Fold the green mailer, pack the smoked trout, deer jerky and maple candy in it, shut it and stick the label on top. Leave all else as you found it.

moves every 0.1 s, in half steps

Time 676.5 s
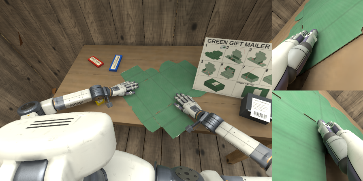C553 R546696353488595528463470588033t555604574i526646594m504657598r482647595l460623585e600628253 L459696388524596516419528449034t555396574i527353592m504342596r481352593l460377585e353645336

R510528506492498497500r501498502 L503520495493496507500i500505505m500505506r501504505
R515524510490496496500m501495506r501497504 L507518493493494507500i500505506m500506507
R519522512489494495500i500497504m500494506r500498503 L508518491493494507500m500507508r502505505
R519522514488496497500i499496505m499494506r499497504l499499501 L508520491493494507500i501504505m501507509r502505506
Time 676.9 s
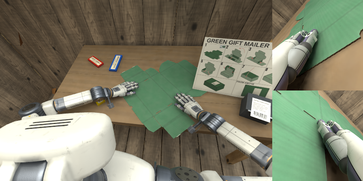C553 R548697355487594531460467585033t555604574i529647593m506657597r484648594l461623585e600628253 L460696387524596517421529445033t555396574i525354593m503342596r481352594l460377585e354647336

R516522512488498497500m498493507r499495506 L507520493i502506506m501509511r503506507
R513520510i497495506m497493507r498494506 Li502506507m502509510r502505505
R508520505i497495507m496492507r498494506l500499501 L502520497i503505506m502510511r503506507
Ri496494507r498495506l500501500 Li503506506m502510511
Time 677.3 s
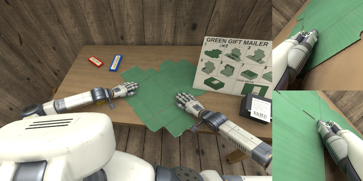C553 R549696356486594531458466584032t555604574i529646594m506656599r483646595l460622586e600628254 L461695386524596517422529444032t555396574i525355594m503344598r482354595l460377585e354648335

Ri496495506m496494504r498495506 Li503506507m502510511
Rm496493506 Lm502510511r502506507
Ri497494507m497494506r499494507 L499522497494500510500i502506507m502511511r502506507
Ri498492508m497494507r500493508 L499524497i502507507m502511512
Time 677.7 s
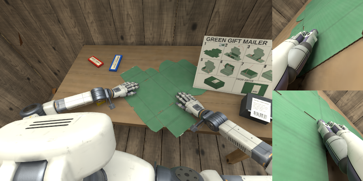C553 R550696357487594531458466584032t555604574i526646594m504655597r481647595l460623585e600628254 L461695386524596518422530444031t555396574i527356596m505345600r483355597l460377585e354649335

R504522500485502498500m498494508 L499524497i501507507m501511512r501506507
R506522499i499492509
Ri500493508m499493508r501493508 Li500507507m501512512
Ri500492509m499493508r502492508 Li500507507r500505505
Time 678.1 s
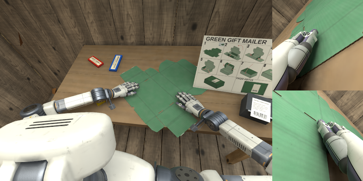C553 R550696357486594531458466584032t555604574i525645595m503655598r480646596l460623585e600628254 L462695386524595519423530444030t555396574i528357597m505346601r483355598l460377585e354649335

Ri500491509m500492509 Li500507508m500512512
Ri500491509r503492509 Li500506507
Ri500491509m500492509 Lr500505505
Ri501491509m500492509r503492509 Li500506506
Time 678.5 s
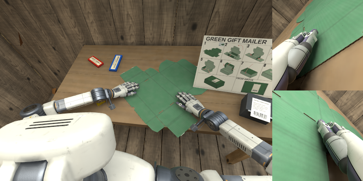C553 R550696357486594531459466585031t555604574i526644596m504655600r481645597l460623585e600628254 L462695386524595519422530445030t555396574i528357597m505346601r483356598l460377585e354649335

R504526498i501491510m500492509 Lr499504504
Rm500493508r503493508 Li499505506
Rm500492509r502493507 Lm500512512
Rm500492509r502494506
Rm500491510 Li500505505
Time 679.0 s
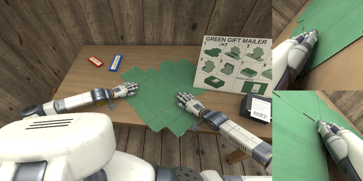C553 R550696357486594531459466585030t555604574i527644597m504654600r482645597l460623585e600628254 L462695386524595519422530445030t555396574i527357597m504346601r482356598l460377585e354649335

Rr502492507 Li500504505r500503504
Li500505505m501513512
Li500504505
Ri500492508m500491510r502491509 Li500505505
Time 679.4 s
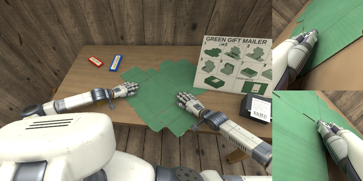C553 R550696357486594531459466584030t555604574i527643597m504654601r482644597l460623585e600628254 L462695386524595519422530445030t555396574i527356597m504346601r482355598l460377585e354649335

Lr500504504
Li500504504m501513513
Ri500492508 Li499505504r500504503
Rm500491509r502492508 Li499505505r500503503
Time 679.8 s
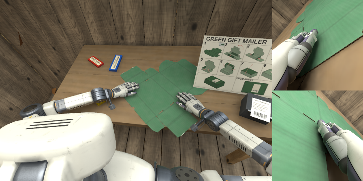C553 R550696357486594531459465584030t555604574i527643597m504654602r483644598l460623585e600628254 L462695386524595519422530445030t555396574i527357597m504346601r482356598l460377585e354649335

Lr500503503
Ri500492507r502493508 Li499506506m501514513
Li499506506
Ri500493507m500491509r502494507 Lm501514514
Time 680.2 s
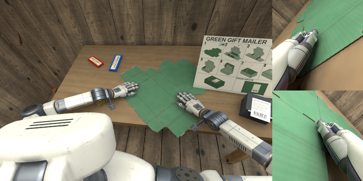C553 R550696357486594531459465584030t555604574i527643597m504654602r483644598l460623585e600628254 L462695386524595519422530445030t555396574i527357597m504346601r482356598l460377585e354649335

hold
Rr501494506
Rr501493507
Rm500490510 Li500506506m501514513
Rr501494506
hold
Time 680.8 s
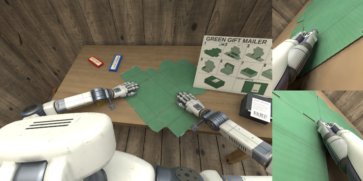C553 R550696357486594531459466585030t555604574i527643597m504654601r483644598l460623585e600628254 L462695386524595519422530445029t555396574i527357597m504346602r482356598l460377585e354649335

Lm501514513r500502503
Li499506506
Rm500489510 Lr500502502
Lr499501501
Rm500489511
Rm500488511
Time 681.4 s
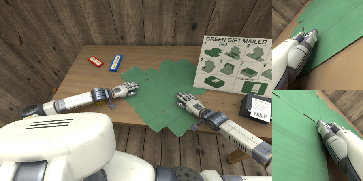C553 R550696357486594531459466585030t555604574i527643597m504654601r483644598l460623585e600628254 L462695386524595519422530445029t555396574i527358597m505346602r482355598l460377585e354649335

Rr501495505 Li499505506
Rm500488512
Ri500493507 Li499505506
Li499504505r500502501
Rr500495505
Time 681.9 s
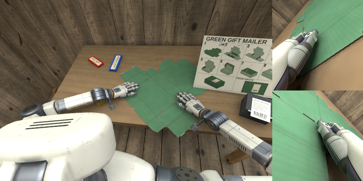C553 R550696357486594531459466585030t555604574i527643597m504654601r483644598l460623585e600628254 L462695385524595519422530445030t555396574i527357597m505346602r482355598l460377585e354649335

hold
Rm500488512 Li499506507m501515514r501501502
Ri500494507 Li499507507r501500501
Rr501495506 Li499508508r501501502
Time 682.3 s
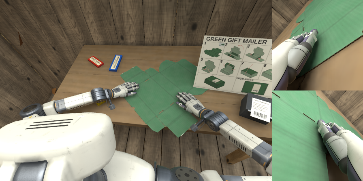C553 R550696357486594531459466584030t555604574i526643597m504654601r482644598l460623585e600628254 L462695386524595519422530445030t555396574i527357598m505346601r482355597l460377585e354649335

hold
Rm500488513r501495505 Li500505505
Ri500494506r501495505 Li500503503m500515514
hold
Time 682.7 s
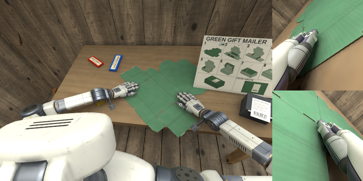C553 R550696357486594531459466584030t555604574i526643597m504654601r482645598l460623585e600628254 L462695386524595519422530445030t555396574i527357597m505346601r483355598l460377585e354649335

Ri501494506m500489511
Ri501494507m501488512 Li499504504
Rr501496505
Rm501489511
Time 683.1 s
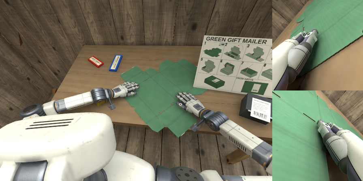C553 R550696357486594531459466585030t555604574i527644597m504654601r482645597l460623585e600628254 L462695386524595519422530445030t555396574i527357597m504346601r483355598l460377585e354649335

Ri501493508
Ri500492508 Li500504504
Ri500491509m500488512 Lr500502501
Rm500487512 Lm500516515
Ri501493506
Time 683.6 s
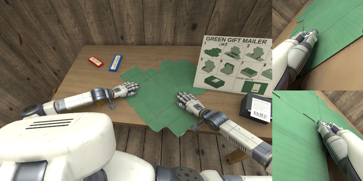C553 R550696357486594531459466585030t555604574i527643597m504654601r482645598l460623585e600628254 L462695386524595519422530445030t555396574i527357597m504346601r483356597l460377585e354649335

Ri501495505m501487512
Ri501494505r501496504 Li500504505r499500501
Ri501494506m501487513
Rr501497503 Lr500501502
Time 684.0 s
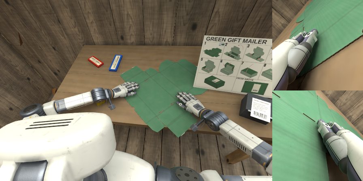C553 R550696357486594531459466585030t555604574i527643596m504654601r483645598l460623585e600628254 L462695386524595519422530445030t555396574i527356597m504346601r482355597l460377585e354649335

Rr501496504 Lr500502502
hold
Ri500493508m500486514r500496504 Li500504504m501517516
hold
Ri500493507m500485514
Rr500496505
hold
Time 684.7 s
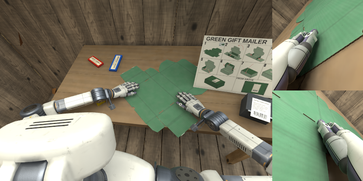C553 R550696357486594531459466585030t555604574i527643597m504654601r482645598l460623585e600628254 L462695386524595519422530445030t555396574i527357597m505346601r482355597l460377585e354649335

Lm500518516
Ri501493507r501496504
Lr501501502
hold
hold
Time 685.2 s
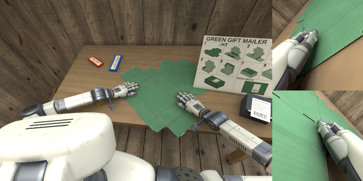C553 R550696357486594531459466585029t555604574i527643597m504653602r482644598l460623585e600628254 L462695386524595519422530445029t555396574i527357597m505346602r482355598l460377585e354649335

Rm501486514
Rr500497503 Lr500502502
hold
Rm501486513
Rm501485513 Lr500501500
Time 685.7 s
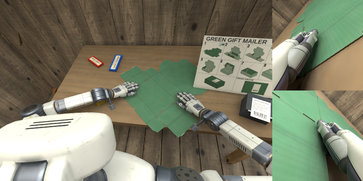C553 R550696357486594531459466585030t555604574i527643597m504654602r482644598l460623585e600628254 L462695386524595519422530445029t555396574i527357597m505347602r483355598l460377585e354649335

Ri500493508m501486513
Rm501485513
Ri500494507 Lr500502502
hold
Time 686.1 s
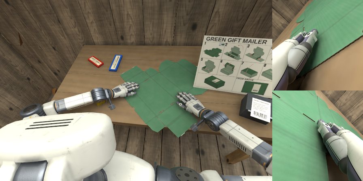C553 R550696357486594531459466585030t555604574i527643597m504653601r482644598l460623585e600628254 L462695386524595519422530445029t555396574i527357597m505347602r483356598l460377585e354649335

Ri500495506m501485514r501497504 Li499503504
Ri500494507 Lr500502502
Ri500492508 Li500503503
Ri500490510m501484515 Li500502502m500518516r500502503
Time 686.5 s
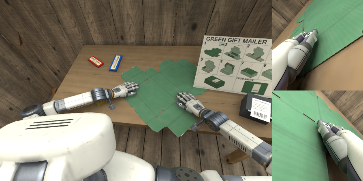C553 R550696357486594531459465584030t555604574i527643598m504653602r483645598l460623585e600628254 L462695386524595519422530445029t555396574i527357597m504347602r482356598l460377585e354649335

Ri501494506r500497503
Ri500493507 Li500503503r500501502
Ri500494506 Lr500500501
Ri500495505
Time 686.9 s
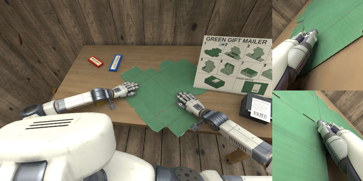C553 R550696357486594531459465584030t555604574i527643597m504653602r482644598l460623585e600628254 L462695386524595519422530445029t555396574i527357597m504347602r482355598l460377585e354649335

Rm501485515 Li500502503r500499499
hold
Rr500498503
Rm501486514 Li500503503m500518516r500499499
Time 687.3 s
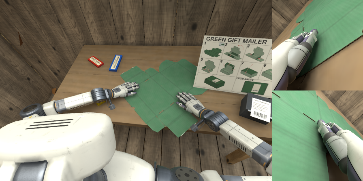C553 R550696357486594531459466585030t555604574i527644597m504654601r482645597l460623585e600628254 L462695386524595519422530445030t555396574i527356597m504346602r482354597l460377585e354649335

Rm501486513r500498503 Li500504504
Li500503503r500499499
Ri501494506 Li500502502
Rm501484515
hold
Rm501483515r501497502
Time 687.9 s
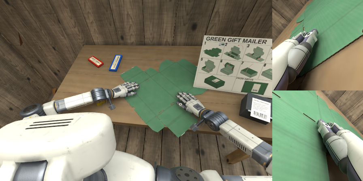C553 R550696357486594531459466585030t555604574i527644596m504654601r482645597l460623585e600628254 L462695386524595519422530445030t555396574i527356596m504346601r482353596l460377585e354649335

Rr501498502 Li500503503
Rr501497502
Rm501484515r500498501
Rr500498500
Ri500495505r500499499 Lm500519517
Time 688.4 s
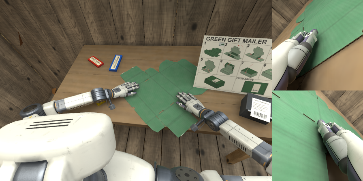C553 R550696357486594531459466585030t555604574i527643597m505654602r483645598l460623585e600628254 L462695386524595519422530445030t555396574i527357596m504346601r482353596l460377585e354649335

Rr500499499 Li500503504
Rr500499499
Ri500494506r500501498
Rm501483516r499502497
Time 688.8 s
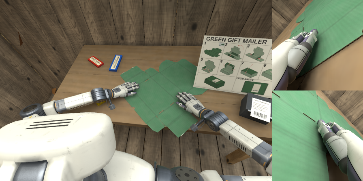C553 R550696357486594531459466585030t555604574i527644596m504654601r483645595l460623585e600628254 L462695386524595519422530445030t555396574i527356597m504346601r482353596l460377585e354649335

Ri500494507r500499502 Li500503503
Ri500493507m501482516r500500501
Ri500494507m501482517r500500502
Rr500499502 Lm500520517
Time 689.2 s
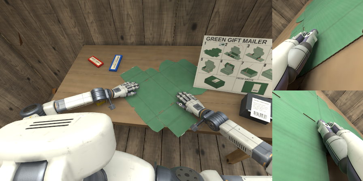C553 R550696357486594531459466585030t555604574i527644596m504654601r482646595l460623585e600628254 L462695386524595519422530445030t555396574i527357597m504346601r482353596l460377585e354649335

Rm501482517r500499502
Rm501481517
Ri500493507r500499502
hold
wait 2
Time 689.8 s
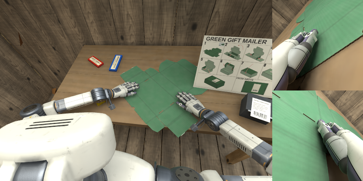C553 R550696357486594531459466585030t555604574i527643597m504654602r482645597l460623585e600628254 L462695386524595519422530445029t555396574i527357597m504347602r482353596l460377585e354649335

hold
hold
Rm501481516r500499500
hold
Rr500499501
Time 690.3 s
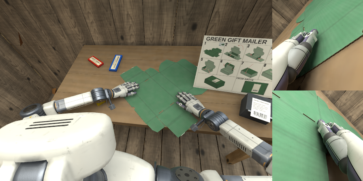C553 R550696357486594531459466585030t555604574i527643597m504653602r482645597l460623585e600628254 L462695386524595519422530445029t555396574i527357597m504347602r482353596l460377585e354649335

Ri501495506r500498502
Rm501481517
Rr500499502 Lm500519517
Ri501495505r500500501
Ri500494506m501481517r500499502
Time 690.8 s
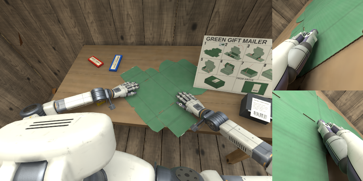C553 R550696357486594531459465584030t555604574i527643597m504654602r482645597l460623585e600628254 L462695386524595519422530445030t555396574i527357597m504346601r482353596l460377585e354649335

Rr500499501
Ri500495506 Lm500520518
hold
Ri501495505r501499501
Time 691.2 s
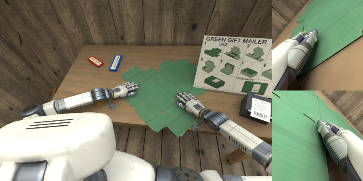C553 R550696357486594531459466585030t555604574i527644597m504654602r482645597l460623585e600628254 L462695386524595519422530445030t555396574i527357597m504346602r482353596l460377585e354649335

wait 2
Rr500498502
Ri500495505
hold
Lm500521518
hold
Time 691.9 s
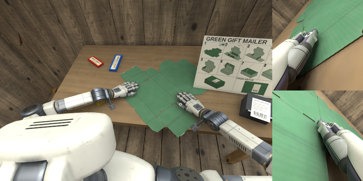C553 R550696357486594531459466585030t555604574i527643597m505654602r483645597l460623585e600628254 L462695386524595519422530445030t555396574i527357597m504346602r482353596l460377585e354649335

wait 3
Rm500480518
hold
Rr500498502
Li500502503
Rr500498502
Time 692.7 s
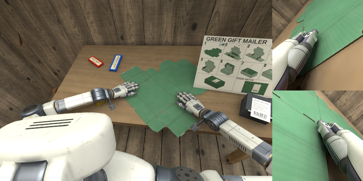C553 R550696357486594531459465584030t555604574i527643597m504654602r482645597l460623585e600628254 L462695386524595519422530445030t555396574i527356597m504346602r482353596l460377585e354649335

Ri500495506r500498503
Rm501480517 Li500502502
Ri500495505
hold
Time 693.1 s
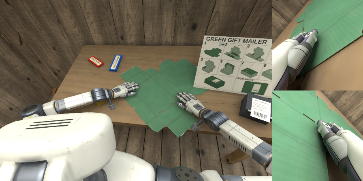C553 R550696357486594532459465584029t555604574i527643597m504653602r482645598l460623585e600628254 L462695386524595519422530445030t555396574i527356597m504346602r482353596l460377585e354649335

Rr500499501
Ri500496505
hold
Ri500496505 Li500503503
Ri500496504
Ri500495505 Lm501521517
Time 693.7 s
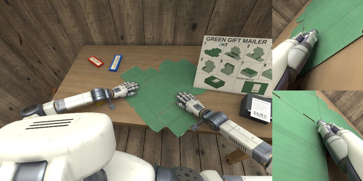C553 R550696357486594532459465584030t555604574i527643597m504653602r482645597l460623585e600628254 L462695386524595519422530445029t555396574i527357597m504347602r482353596l460377585e354649335

Ri500496504
hold
Ri501496504 Lm500521518
Rr501498502 Lm500522518
Li500502502
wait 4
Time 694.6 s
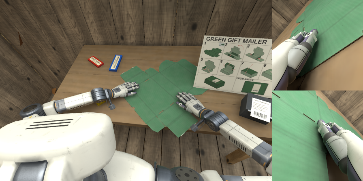C553 R550696357486594532459465584030t555604574i527643597m504653602r483645598l460623585e600628254 L462695386524595519422530445029t555396574i527357597m505347602r482353596l460377585e354649335

Rm501481517 Lm500522519
Ri500497504 Li500502503
Rr500499502
Lm500522518
Rr500498502 Li500501502
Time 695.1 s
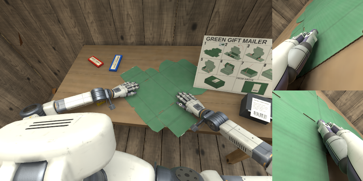C553 R550696357486594531459466584030t555604574i527644597m504654601r483646597l460623585e600628254 L462695386524595519422530445029t555396574i527357597m504347602r482353596l460377585e354649335

Rm501480518r500499501 Li500502502m500521518
Rr500498501
Ri500496504r500499501
Rm501479518r500498502 Li500501501
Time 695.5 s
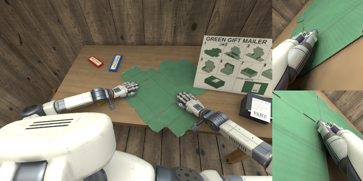C553 R550696357486594531459466585030t555604574i527644597m504654601r482645597l460623585e600628254 L462695386524595519422530445030t555396574i527357597m504347602r482353596l460377585e354649335

Li500502502
Ri500496504 Li500502502
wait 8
Rr500498502
hold
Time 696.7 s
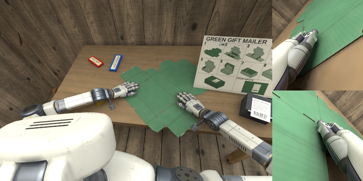C553 R550696357486594531459465584030t555604574i527643597m504653602r482645597l460623585e600628254 L462695386524595519422530445030t555396574i527357597m504346602r482353596l460377585e354649335

hold
hold
Rr500498503
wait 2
Rr499498502
Rr499499501 Li499502502
Lm500522519
Ri500497504
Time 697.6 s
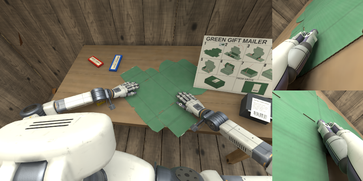C553 R550696357486594532459465584030t555604574i527643597m504653602r482645597l460623585e600628254 L462695386524595519422530445030t555396574i526357597m504346602r482353596l460377585e354649335

Rr500498502 Li500502503
hold
Ri501497503
Ri501498503 Li500502502
hold
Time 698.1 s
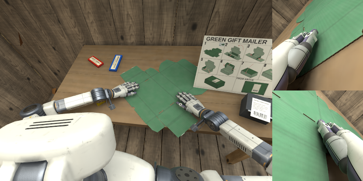C553 R550696357486594532459465584030t555604574i527644597m504653602r482645597l460623585e600628254 L462695386524595519422530445030t555396574i527356597m504347602r482353596l460377585e354649335

Li500501501
Ri500495505 Li500502502
Ri500494506
Ri500495505m502479517
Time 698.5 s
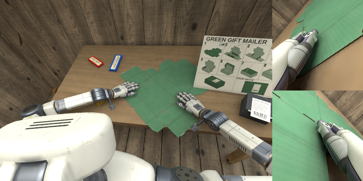C553 R550696357486594532459465584030t555604574i527643597m504653602r482645597l460623585e600628254 L462695386524595519422530445030t555396574i527357597m504346602r482353596l460377585e354649335

Ri501498502
hold
hold
Ri500497503m501479518r500499502
Rm501478518
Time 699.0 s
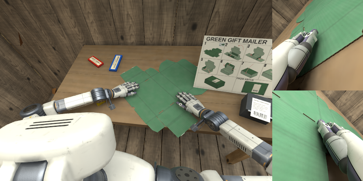C553 R550696357486594531459466584030t555604574i527644597m505653602r482645597l460623585e600628254 L462695386524595519422530445030t555396574i527357597m504346602r482353596l460377585e354649335

Rr500499501
Rr501496504 Lm500522518
Rm501478519r501494505
Rr500499500
Rr500500499
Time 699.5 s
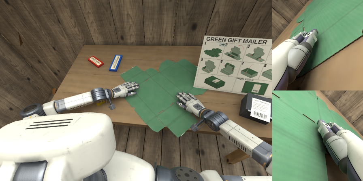C553 R550695357486594532459465584029t555604574i527643597m505652603r482644599l460623585e600628254 L462695386524595519422530445029t555396574i527357597m504347602r482353596l460377585e354649335

Rm501480517r500500498
Rm501480517r500500498 Li501501502
Rr500500498
Ri499498502m501480517r500500498
Rr500500497 Li500501501
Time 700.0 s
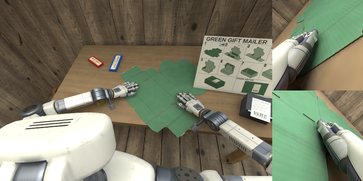C553 R550696357486594532459465584029t555604574i527643597m504653602r482645598l460623585e600628254 L462695386524595519422530445030t555396574i527356597m504347602r482353596l460377585e354649335

Rm501481517r500501496 Li500502502
hold
Rr500501497 Li500501501
Ri500497504r500501500
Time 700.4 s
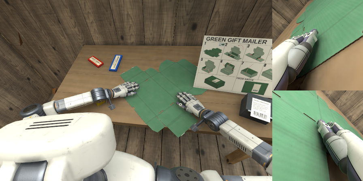C553 R550696357486594531459466585031t555604574i527644596m504655601r482645594l460623585e600628254 L462695386524595519422531445029t555396574i527357598m504347603r482353596l460377585e354649335

Rr500502500 Li500500499
Rr500501501
Rr500498503 Lm501520517
Ri500496505m501478519 Li500500499
Li500500498
